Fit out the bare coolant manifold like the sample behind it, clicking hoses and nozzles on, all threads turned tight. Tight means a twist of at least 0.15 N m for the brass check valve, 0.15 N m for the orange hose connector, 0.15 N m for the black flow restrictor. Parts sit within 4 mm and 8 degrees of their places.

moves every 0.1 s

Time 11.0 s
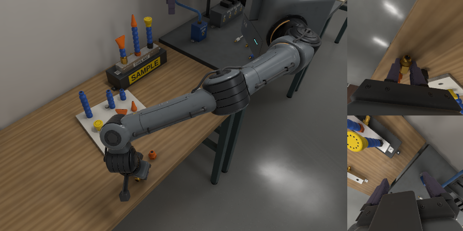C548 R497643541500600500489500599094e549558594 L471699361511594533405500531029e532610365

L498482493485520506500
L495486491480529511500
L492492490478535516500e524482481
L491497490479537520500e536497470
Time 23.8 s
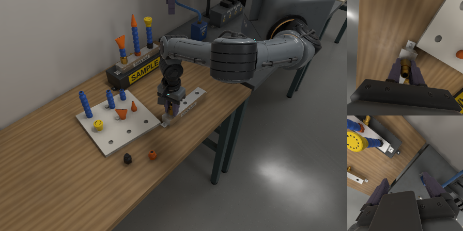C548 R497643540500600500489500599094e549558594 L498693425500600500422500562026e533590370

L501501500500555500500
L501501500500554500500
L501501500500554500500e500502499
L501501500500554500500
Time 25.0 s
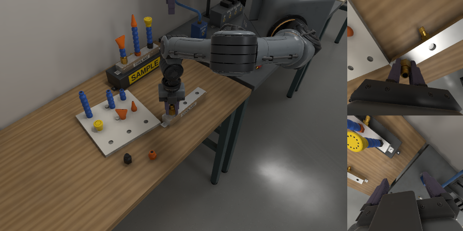C548 R497643541500600500489500599094e549558594 L498693426500600500600500497026e533587372

L500501499500531500500
L500501499500511500500
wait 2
L500500500500500500500
hold
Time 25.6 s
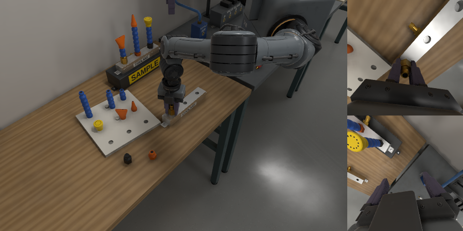C548 R497643541500600500489500599094e549557594 L498693426500600500597500477026e533587372

hold
hold
L500500500500500500513
hold
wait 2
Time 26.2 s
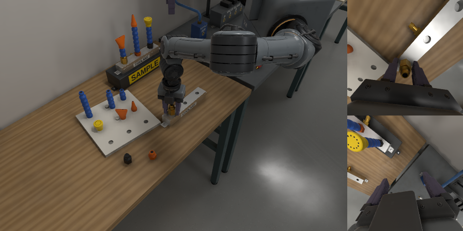C548 R497643540500600500489500599094e549557594 L498693426500600500597500477039e533587372

L500500500500498500500
L500500499500480500500
L500501499500458500500
L500501499500448500500
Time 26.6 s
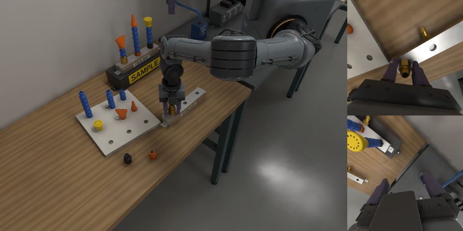C548 R497643540500600500489500599094e549557594 L498694425500600500598500520039e533589370

L500500499500446500500e500507496
L500500500500446500500
L500500500500446500500
L501500500500446500500e500507498
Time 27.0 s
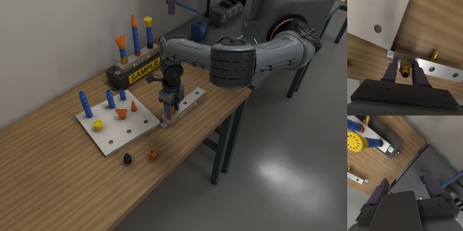C548 R497643541500600500489500599094e549557594 L498694425500600500551500586039e533593368

L500500500500446500500
L500500500500446500500
L500500500500446500500e500506498
L500500500500446500500
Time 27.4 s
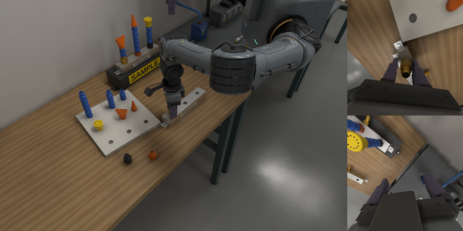C548 R497643540500600500489500599094e549558594 L498694425500600500470500595039e533596367

L500500500500446500500
L500501500500446500500
L500500500500446500500e499496503
L500500500500446500500e500490503
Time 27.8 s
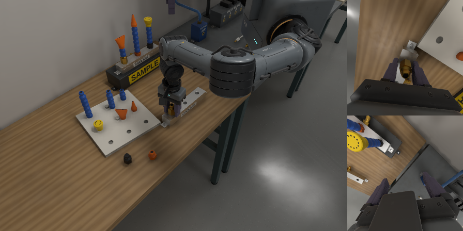C548 R497643540500600500489500599094e549557594 L498694425500600500409500541039e533598366

L500500500500446500500
L500500500500446500500
L500500500500446500500e500498501
L500500500500446500500e500493502
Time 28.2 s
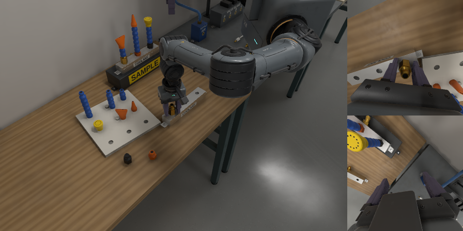C548 R497643540500600500489500599094e549558594 L498694425499600500408499460039e533598366

L500500500500448500476
L500500500500465500500
L500500500500486500500
hold
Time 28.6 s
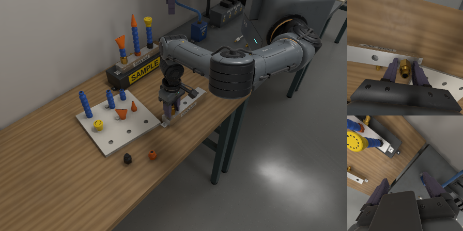C548 R497643540500600500489500599094e549557594 L498694425500600499433499426039e532598366

hold
hold
L500500500500502500500
L500500500500519500500e500495502
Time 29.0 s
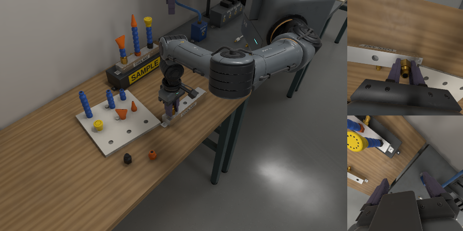C548 R497643540500600500489500599094e549557594 L498694425500600500429500430026e532598366

L500500500500541500500
L500500500500552500500
L500500500500554500500e500491504
L500500500500554500500
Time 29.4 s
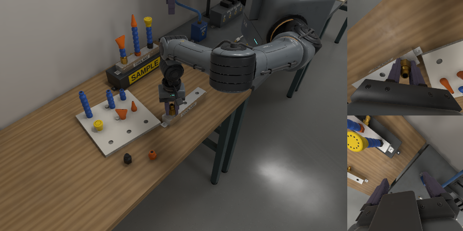C548 R497643540500600500489500599094e549557594 L498694425500600500400500500026e533595367

L501500500500554500500
L501500500500554500500e500492504
L501500500500554500500
L501500500500554500500
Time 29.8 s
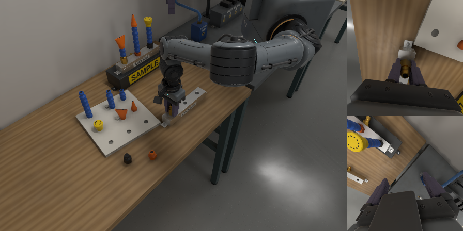C548 R497643540500600500489500599094e549557594 L497694425500600500433500575026e533592369

L501500500499554500500e500491504
L501500500499554500500
L501500500500554500500e500490506
L501500499500554500500e500494504
